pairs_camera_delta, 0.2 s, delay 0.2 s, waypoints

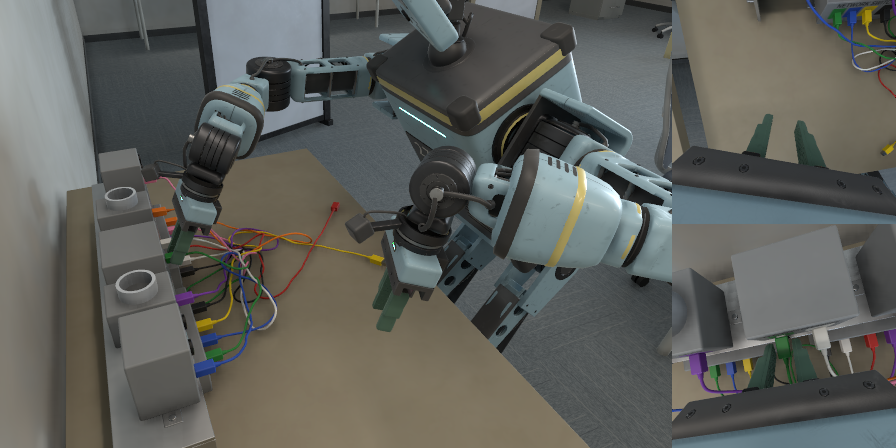R -288 51 943, -41 85 32, -40 -49 78, 24. L 65 120 716, -29 82 50, -6 -54 84, 32. Base. Camera 680, 0 -85 -53

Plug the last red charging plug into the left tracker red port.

R: position x=+15 y=-19 z=-2 grip=+8 | L: position x=-9 y=-26 z=+67 rotation rx=+0.0 ry=+10.2 rz=+7.6 | base forward=+0 left=+0 turn_left=+0.0
